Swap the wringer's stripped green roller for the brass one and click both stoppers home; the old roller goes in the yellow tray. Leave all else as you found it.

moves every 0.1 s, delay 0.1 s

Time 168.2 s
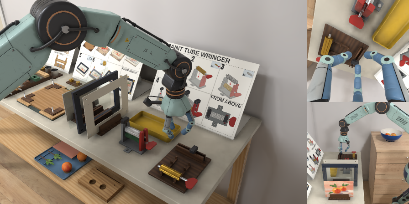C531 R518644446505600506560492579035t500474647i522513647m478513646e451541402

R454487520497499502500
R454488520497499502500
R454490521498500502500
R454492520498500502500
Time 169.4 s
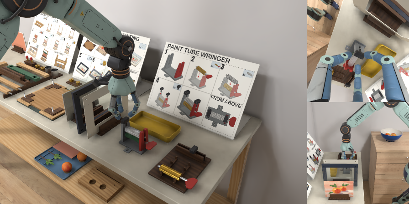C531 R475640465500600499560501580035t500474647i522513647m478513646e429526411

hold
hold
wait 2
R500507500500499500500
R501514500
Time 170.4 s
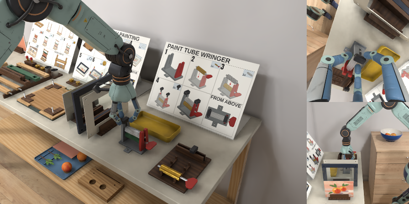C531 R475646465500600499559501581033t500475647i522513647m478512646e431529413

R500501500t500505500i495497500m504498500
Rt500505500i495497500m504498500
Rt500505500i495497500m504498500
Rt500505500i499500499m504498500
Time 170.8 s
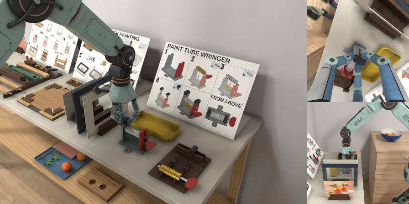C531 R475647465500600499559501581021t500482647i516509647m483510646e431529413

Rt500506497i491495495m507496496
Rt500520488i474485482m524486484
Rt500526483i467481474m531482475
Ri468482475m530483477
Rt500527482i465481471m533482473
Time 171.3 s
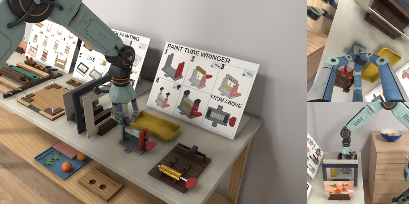C531 R475648465500600499559501581014t500486646i514507646m486507645e431529413

Rt500529479i463480467m536481469
R500497501t500532476i460478462m538480464
R500491501
R501486501i460479462
R503481500t500528479i460482462
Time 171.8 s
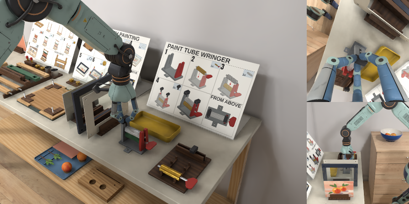C531 R475646464500600499559501581010t500489644i513505645m486506645e431529413

R507480498
R522486492t500525483i461483466m537482468
R536493487501500500500t500520487i466486473m532485475
R545500484t500518489i468487476m530487478
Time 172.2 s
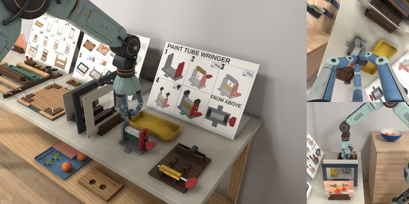C531 R479639463500600499559500581010t500490643i513505645m486506645e431527410

R548505483501500499500i468488476
R549509482
R548511483501500499500t500522486i464486471m534485473
R547514483t500521487i464486472m533485474
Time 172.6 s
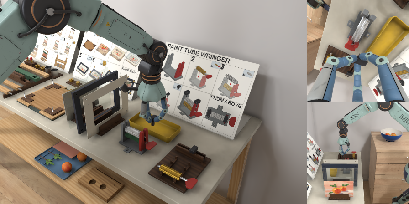C531 R503641455500600501559499581011t500489644i513505645m486506645e441534408

R545516484501500498500i464486471m534485473
R541519486t500524484i461484466m537483468
R533521489t500527481i458483461m540481463
R519520493
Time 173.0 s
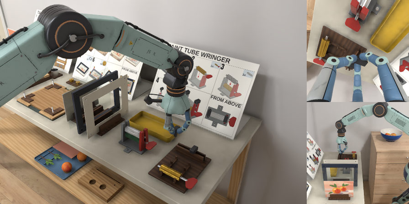C531 R522649448501600502559498581010t500490644i513505645m486507645e453547406

R508516497
R502509500501500499500t500524484i460484464m538482466
R500504500t500519489i464487472m534485473
R500501500t500516491i466489475m532487476
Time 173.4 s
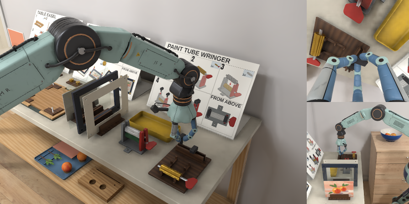C531 R525654447501600503559497581010t500490643i513506645m486507645e457553406

hold
Rt500517490
hold
hold
R499501499500501500500
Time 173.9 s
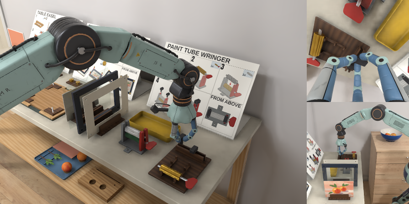C531 R525655447502600503559496581011t500489644i513506645m486507645e457553406

R498502498500502500500
R499504498t500516490i465489474m533487475
R500505499
R500506500
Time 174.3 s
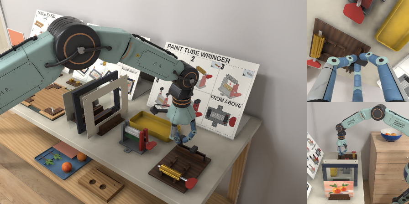C531 R525656447502600503560496580011t500489644i513506645m486507645e457553405

R500505501
hold
Rt500515491i464490473m533487474
hold
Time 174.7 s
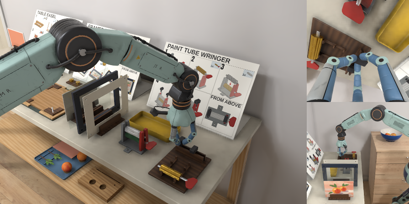C531 R525658447502600503560497580011t500489644i513506645m486507645e457554406

hold
R500504499
R500508499
R500508500
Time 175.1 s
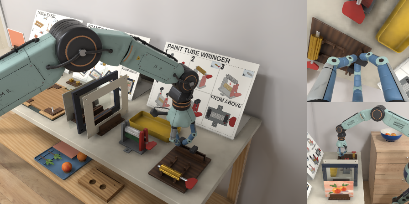C531 R525658447502600503560496580011t500489644i513506645m486507645e457554406

R500506500t500511494i472488481m527488482
R499504500t500504498i489497495m510496495
R499503500t500499500i501501500m499501500
R500501500t500498500i502502500m498502500
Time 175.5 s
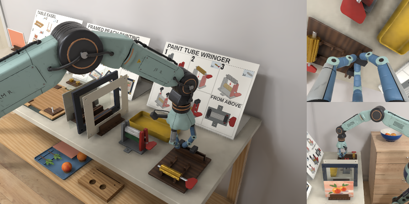C531 R525661447502600503560496580013t500488645i514506646m485507645e458556406

Rt500496500i503503500m497502500
Rt500488501i507506500m492505501
Ri507506500m492506501
Rt500492501i505504500m496503501
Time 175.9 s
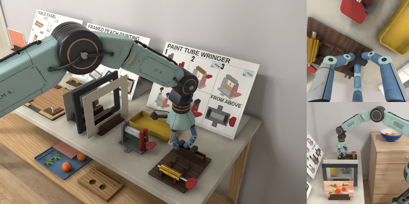C531 R525661447502600503560496580027t500480645i519510646m479511646e458556406

Rt500497501
R500499500m501500500
R500493500
R499486500t500493500i505503500m495503500
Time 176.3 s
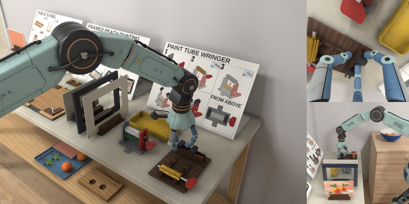C531 R525661447502600503560497580036t500474646i523513646m477513646e458556406

R497481501t500488500i510506500m490506500
R492478503501500499500
R479478509502500499500
R466479514502500498500
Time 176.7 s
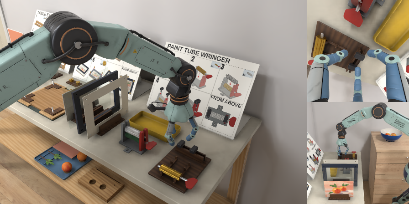C531 R522652448503600504560495580056t500463647i531518646m469518647e455550405

R459482517502499498500
R456485518503499498500
R455488518503500498500
R455490518503500498500
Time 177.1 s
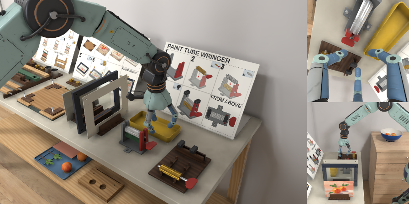C531 R504645456507599508559489580059t500463647i533519646m467519647e444535406

R461494516502499499500
R467499513502499499500
R479508508
R491515504
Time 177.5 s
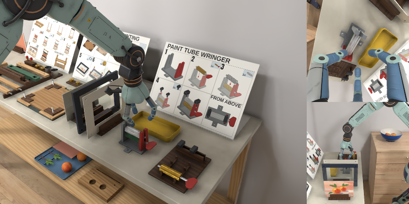C531 R488643462510599512558485580059t500463647i533519646m467519647e433526407

R497516501
R500513500
R500508500
R500504500
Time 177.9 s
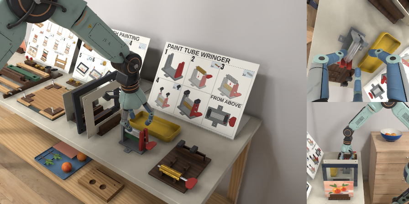C531 R486649462509599512558485580059t500463647i533519646m467519647e434528409

hold
hold
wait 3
R500507500
R501514500
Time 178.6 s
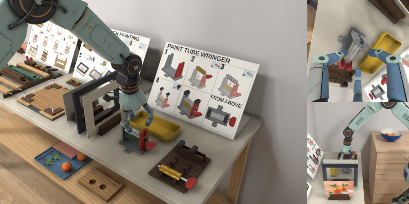C531 R486650462509599512558485580059t500463647i533519646m467519647e435529409

R501515500
R500513500t500506500i496497500m505497500
R500509500t500512500i490494500m510494500
R500504500501501500500t500512500m510494500
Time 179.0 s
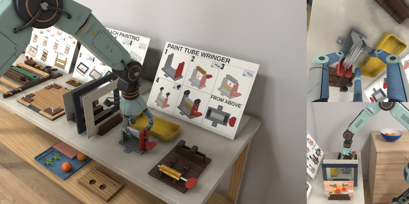C531 R487656462509599512558485580057t500464647i532518646m468518647e437532411

Rt500499500i490495501m510494500
R501500501500500500500i490495500m511494500
Ri490494500m511494500
Rt500504499i496498499m503498499
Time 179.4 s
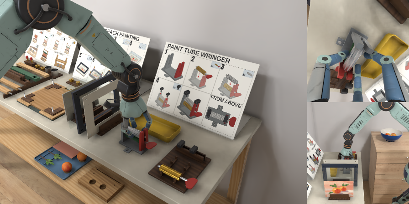C531 R487657462509599512559485579039t500467648i522513647m479512647e437533411

Rt500514496i491495494m509495494
Rt500524491i480489485m519489485
Rt500532484i472483476m528484476
Rt500537478i473483474m527483473
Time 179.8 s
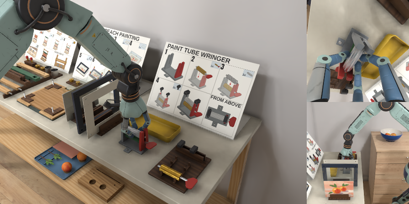C531 R486657462509599512559485580016t500470646i508506641m493506641e437533411

Rt500536480i475484477m525484476
Rt500537479i475484477m526483476
hold
Rm526483475
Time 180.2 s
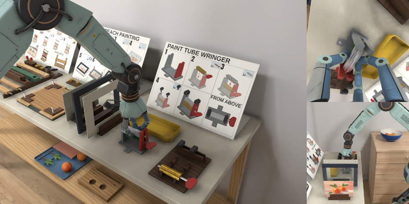C531 R486657462509599512559485580012t500472646i505505639m495505639e437533411

hold
hold
R500490501
R500480500
R501472500i475483476
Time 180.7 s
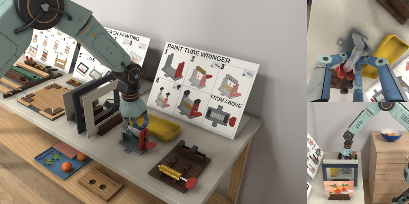C531 R486655462509599512559485579012t500472646i505505639m495505640e436532411

R503469498
R513475490
R525486481
R535496474
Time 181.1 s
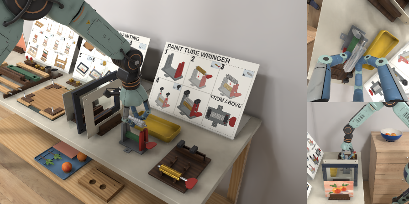C531 R489644460509599512559485579012t500473646i505506639m495506640e434526407

R539505470
R539510470
R540512470
R539514470
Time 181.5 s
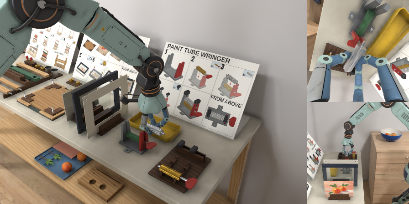C531 R505645448508599512559485579012t500473646i505506639m495506640e442530402

R538517471
R534519475
R528520479
R516517487
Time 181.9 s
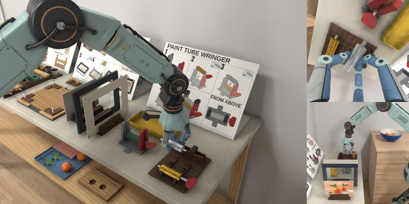C531 R522653435508599512559485579012t500473646i505506639m495506640e453539397

R506513495
R501508499
R500503500
hold
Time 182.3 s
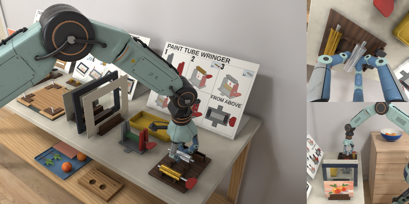C531 R526658432509599512559485579012t500473646i505506639m495506640e456544396

hold
hold
R500500500
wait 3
R500506500
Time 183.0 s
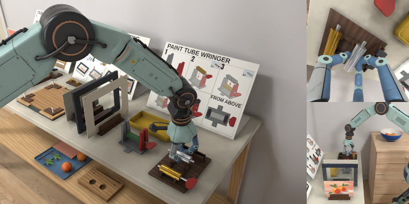C531 R526659432509599512559485579012t500473646i505506639m495506640e456544396

R500512500500499500500
R500513501
R500511501t500535480i475483477m525483475
R500507500t500526487i485489487m516488486
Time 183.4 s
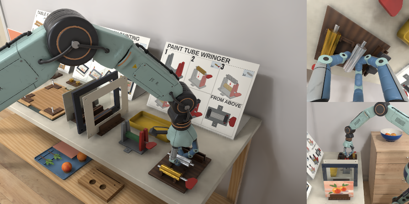C531 R526664432509599512558485580012t500473646i505506639m495506640e458547397

R500503500t500507497i507502502m493501501
R500501500t500492501i525511507m475511506
Rt500489501i529513507m472513506
Rt500489501i526512505m474512505
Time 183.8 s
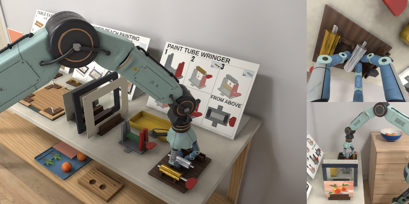C531 R526665432509599512558485580023t500472646i512509642m488509642e458548397

Rt500495500i511505501m490505501
Rt500499500i502501500m498501500
Rt500501500i498499500m502499500
hold
Rt500501500
hold
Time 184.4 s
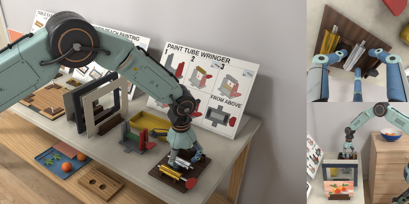C531 R526665432509599512558485580059t500463646i533519647m468519647e458548397

hold
R500491500
R499481500
R496476502
R491474507
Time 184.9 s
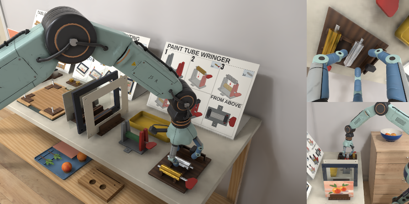C531 R526660432509599512558485580058t500463646i533519647m468518647e457545397

R480474516
R469477524499500501500
R463480529498500501500
R461483531
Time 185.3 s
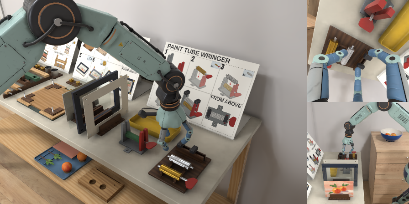C531 R516649440509599511558486580058t500463646i533519647m468518647e450536398

R460486531499500502500
R460488531499501502500
R462491530499501502500
R465495528499500502500
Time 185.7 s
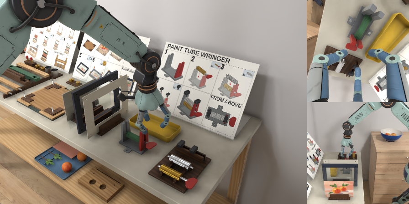C531 R500644452508599510559488580058t500463646i533519647m468518647e439529404

R475503520
R484511512
R493521505
R499528502
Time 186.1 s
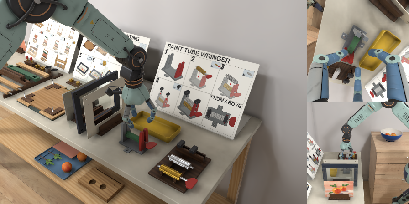C531 R488646461506599508559490580058t500463646i533519647m468518647e435528408

R500525500
R500517500500500500500
R500509500
R500504500
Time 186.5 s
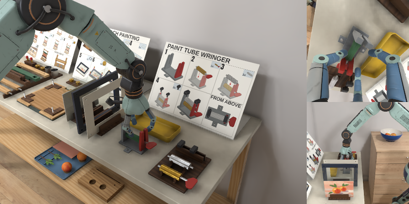C531 R488655462506599508559490580058t500463646i533519647m468518647e438533411

hold
hold
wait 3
R500508500499500500500
R500515500
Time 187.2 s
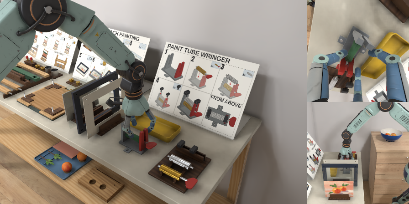C531 R488656462506599508559490580058t500463646i533519647m468518647e438534412

R500516500
R500513500t500505500i495497500m505497500
R500508500t500512500i489494500m510494500
R500504500t500512500i489494500m510494500
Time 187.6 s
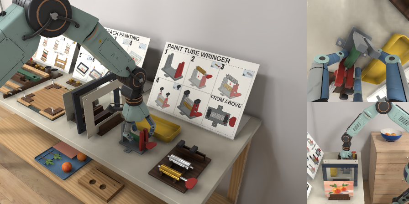C531 R488662462506600507559491580053t500466646i530517647m470517647e440537414

Rt500498500i489494500m510494500
Ri489494500m511494500
Rt500497499i489494500m511494500
Rt500508499i496498498m504498498
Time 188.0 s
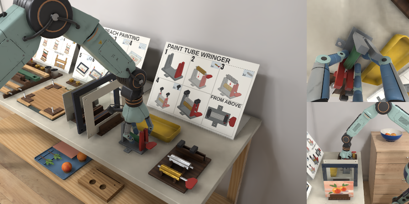C531 R488663461506600507559491580035t500466647i518511647m481511647e440538414

Rt500522494i484491489m516491489
Rt500527490i479487483m521488484
Rt500533483i473484476m527484477
Rt500538477i472482471m527482472
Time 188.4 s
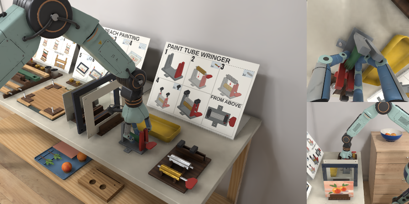C531 R487663461506600507559491580014t500471647i506505641m494505641e440538414

Ri473483473
Rt500538477i472482472m527483473
Rt500538478
hold
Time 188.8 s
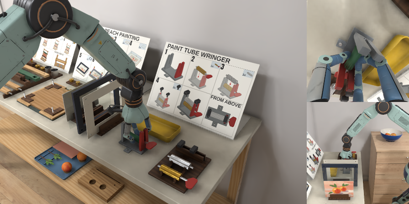C531 R487663461506600507559491580012t500472646i505505641m495505640e440538414

R502497502
R501489501
R500479500
R500468500
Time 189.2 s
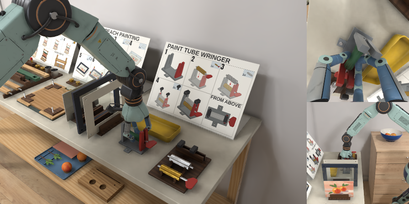C531 R487662461506600507559491580012t500472646i505505641m495505640e440537413

R501462501m527482473
R502466503
R504476508
R511490522498500501500
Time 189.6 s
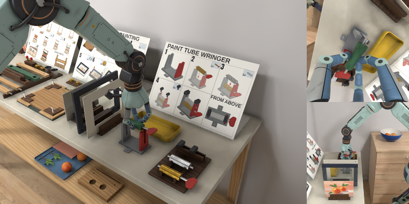C531 R488648461506600508559490580012t500473646i505506641m495506640e435530410

R518501535498500502500
R521510542498500502500
R521516543498500501500
R519520539499500501500
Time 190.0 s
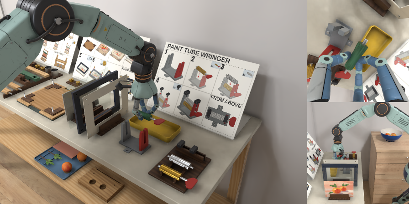C531 R494648475503600505559494580012t500473646i505506641m495506640e440541417

R517521532499500501500
R511519520
R504515509
R501508502
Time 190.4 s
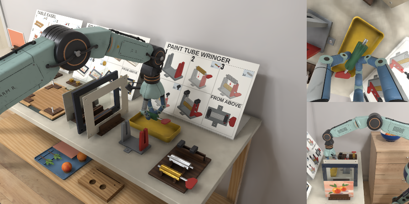C531 R501658489501600502559497580012t500473646i505506641m495506640e445564426

hold
R501500500
hold
R500499500
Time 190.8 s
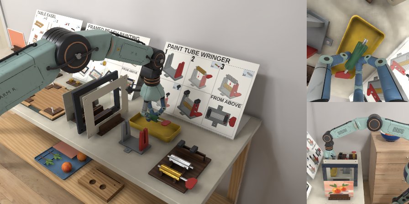C531 R501659489502600503559497580012t500473646i505506641m495506640e445565427

hold
hold
R500507500
R500516500500500499500
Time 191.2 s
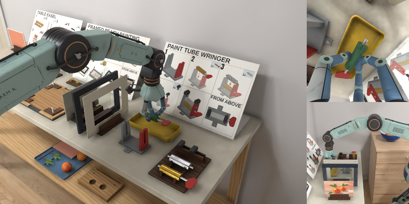C531 R501659489502600503559496580012t500473646i505506641m495506640e445565427

R500519499
R500517499499499499500i473481473m526481474
R501510500t500527486i482487484m517487485
R500504500500500500500t500508496i505500500m494500500
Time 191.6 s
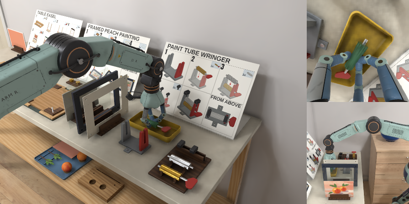C531 R501668489503600502559496581012t500473646i505506641m495506640e446569428

Rt500494500i523510505m477510506
R500499500t500491501i527511506m474511506
Rt500490502i527511505m474511505
Rt500495501i511505502m488505502
